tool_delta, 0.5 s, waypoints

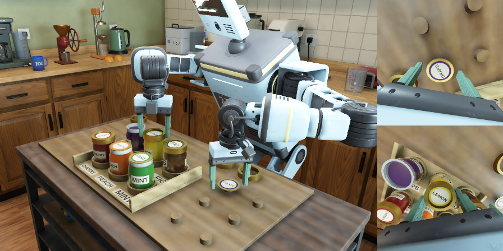R -104 391 926, -1 100 0, 100 1 -6, 71. L 120 479 778, 1 100 0, -99 1 -17, 85. Base. Camera 516, 0 37 93, 100 -1 0

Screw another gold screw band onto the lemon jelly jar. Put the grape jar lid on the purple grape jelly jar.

R500501504500500587489 L500500499500500500468 B500500500
